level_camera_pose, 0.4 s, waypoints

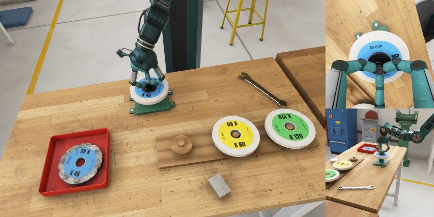R -106 590 608, 1 100 0, 79 -1 61, 17, tips 0 -17 135, 15 8 136, -14 8 136. Base. Camera 697, -7 77 63, 100 9 0
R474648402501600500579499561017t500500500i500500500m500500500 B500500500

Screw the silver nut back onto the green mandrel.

R474647402500600500597500476002t500505498i492496495m506496496
